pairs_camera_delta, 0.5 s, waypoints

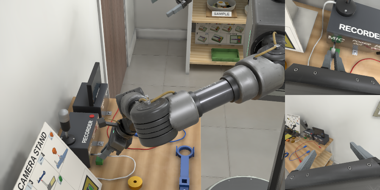R 80 -373 1732, -81 58 -11, -52 -61 60, 110. L -132 201 1410, -54 64 54, 10 -59 80, 12. Camera 1042, -2 -81 -59

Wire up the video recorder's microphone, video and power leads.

R: position x=+0 y=+0 z=+0 | L: position x=-14 y=+0 z=+1 rotation rx=+0.0 ry=+0.0 rz=+0.0 grip=-12
